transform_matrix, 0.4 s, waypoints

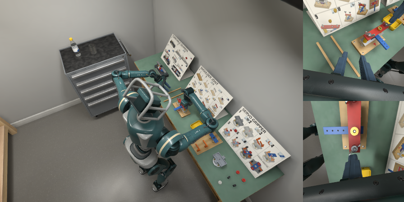R 448 8 124, -1 1 -100, 100 -5 -1, 0. L 468 247 147, 35 -62 -70, -87 -49 0, 30. Base. Camera -284 -540 1427, 34 49 -80, 77 -64 -6
right matrix: 0.045 0.999 -0.008 0.448 0.999 -0.045 0.010 0.008 0.010 -0.008 -1.000 0.124; gripper: 0.000
left matrix: 0.348 -0.871 0.346 0.468 -0.612 -0.491 -0.620 0.247 0.710 0.004 -0.704 0.147; gripper: 0.030
base: 0.000 0.000 0.000

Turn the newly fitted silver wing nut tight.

right matrix: -0.202 0.979 -0.017 0.445 0.979 0.202 0.010 0.046 0.013 -0.014 -1.000 0.124
left matrix: 0.347 -0.871 0.346 0.468 -0.613 -0.491 -0.620 0.248 0.710 0.003 -0.704 0.147
